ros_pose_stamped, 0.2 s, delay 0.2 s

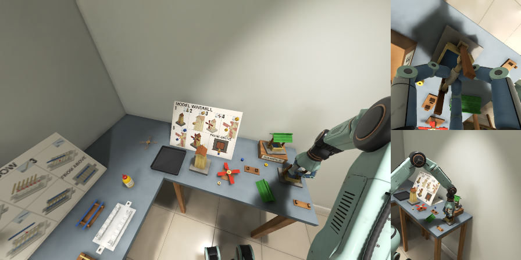R 369 -335 68, 0 0 -100, -94 34 0, 12, tips 0 -18 133, 9 7 131, -11 7 131. Base. Camera 57 206 702, 72 -3 -69, -5 -100 0
pose: {position: {x: 0.3686, y: -0.3350, z: 0.0684}, orientation: {x: -0.576, y: 0.818, z: 0.001, w: 0.003}}
gripper: {position: 0.0124}
thumb: {thumb_x: 0.0000, thumb_y: -0.0182, thumb_z: 0.1326}
index: {index_x: 0.0091, index_y: 0.0071, index_z: 0.1312}
middle: {middle_x: -0.0106, middle_y: 0.0074, middle_z: 0.1310}
base: {forward: 0.0000, left: 0.0000, turn_left: 0.000}

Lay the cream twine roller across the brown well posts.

pose: {position: {x: 0.3687, y: -0.3350, z: 0.0674}, orientation: {x: -0.576, y: 0.817, z: 0.000, w: 0.004}}
gripper: {position: 0.0100}
thumb: {thumb_x: 0.0000, thumb_y: -0.0171, thumb_z: 0.1324}
index: {index_x: 0.0090, index_y: 0.0060, index_z: 0.1311}
middle: {middle_x: -0.0104, middle_y: 0.0057, middle_z: 0.1302}
base: {forward: 0.0001, left: -0.0001, turn_left: 0.000}
